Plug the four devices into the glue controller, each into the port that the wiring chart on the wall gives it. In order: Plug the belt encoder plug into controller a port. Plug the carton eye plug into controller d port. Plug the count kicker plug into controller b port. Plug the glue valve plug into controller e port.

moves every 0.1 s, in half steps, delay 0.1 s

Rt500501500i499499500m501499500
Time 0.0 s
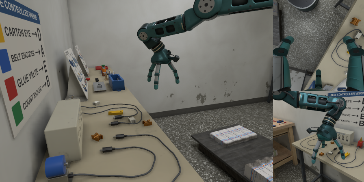C517 R527553457500600500401500488148t500416653i573542653m427542653e564475423

Rt500504500i493496501m507496501
Rt500523506i479488506m521488506
Rt500531507i479488505m521488505
Rt500531505i479488503m521488503
Rt500535499i479488501m521488501
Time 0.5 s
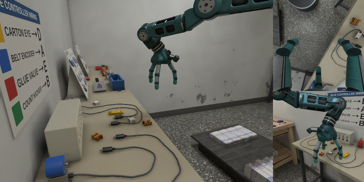C517 R527553457500600500401500488114t500435658i557533657m443533657e564475423

Rt500537493i479488499m521488499
Rt500537488i479488498m521488498
Rt500535483i481489496m519489496
Rt500531478i486492495m514492495
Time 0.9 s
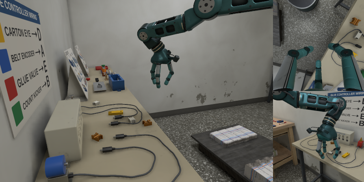C517 R527553457500600500401500488047t500480653i533519657m467519657e564475423

Rt500527477
Rt500521479
Rt500517483
Rt500513481
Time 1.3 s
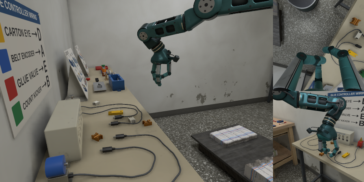C517 R527553457500600500401500488024t500517626i519511652m481511652e564475423

R500496500
R500484500t500503492e500484500
R500466500t500500495e500466500
R500452500t500499496e500450500
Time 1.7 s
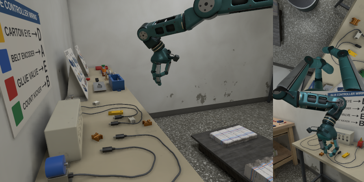C517 R527552457500600500401500488032t500530608i519511652m481511652e564474423

R502448500e500448500
R500450498t500500498e500452500
R500452498e500454500
R500454500e500454500
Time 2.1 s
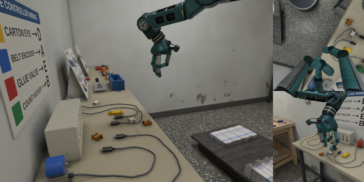C517 R527541457500600500401500488032t500529604i519511652m481511652e564463423

R502454500t500500501e500454500
R502456500t500500502e500456500
R500462500e502464498
R500478500t500500502e502480498
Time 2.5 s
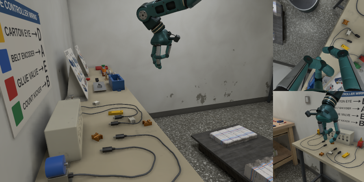C517 R527531457500600500401500488032t500529605i519511652m481511652e564453423

hold
hold
hold
hold
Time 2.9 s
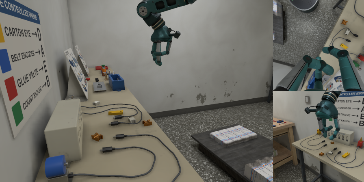C517 R527529457500600500401500488032t500529606i519511652m481511652e564451423

hold
hold
R498502498
R494508498500500502500
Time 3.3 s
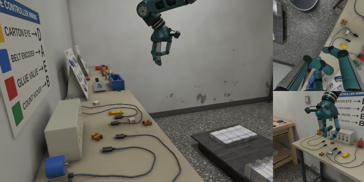C517 R527528457500600500401500488032t500529607i519511652m481511652e564451423

R490514495500500504500
R484518495500500508500
R480524493499498510500
R478530491499498510500e507538490
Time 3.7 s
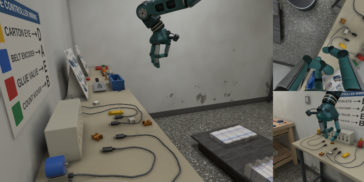C517 R524532456496600500401496487032t500529606i519511652m481511652e564454423

R477534489499500512500e507552488
R473538485499500514500e511556487
R471540482499498516500
R471542480499498518500
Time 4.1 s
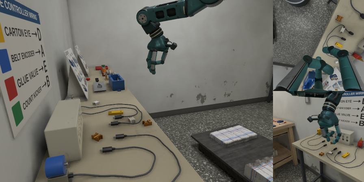C517 R519539453487599499402487487032t500529607i519511652m481511652e565464421

R473544477499498520500
R475544473499498522500
R478544467499496522500
R482542463499496524500
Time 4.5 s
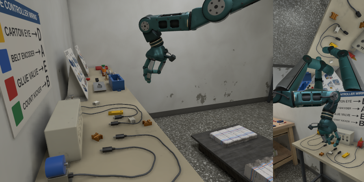C517 R513548448473596498405473485032t500529606i519511652m481511652e569478417

R486538459499496524500
R492534456499496526500
R497530452497496526500
R503524448497494526500
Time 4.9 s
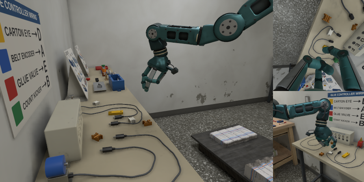C517 R510556438457590496412456483032t500529607i519511652m481511652e578495410

R509516444497494526500
R517512441497494526500
R527506441497496524500
R539502444497496520500
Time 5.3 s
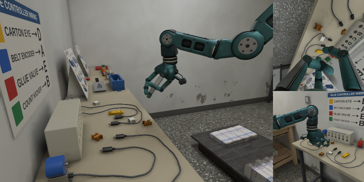C517 R512559426441580491422441481032t500529607i519511652m481511652e590509402

R549498446495498516500
R555494447495498516500
R559488447495498514500
R559484449495498514500
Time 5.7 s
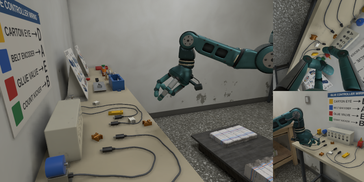C517 R523558415432572488430431482032t500529606i519511652m481511652e606520394

R557480451495498512500
R557478453495498512500
R554476457497498512500
R552476459497496510500
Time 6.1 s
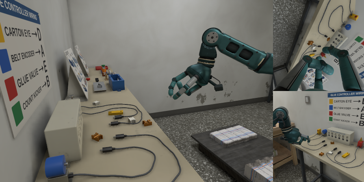C517 R535553405426566486436425483032t500529607i519511652m481511652e622525388

R550476461498496508500
R548478464496498508500
R546482466
R544488468496498502500
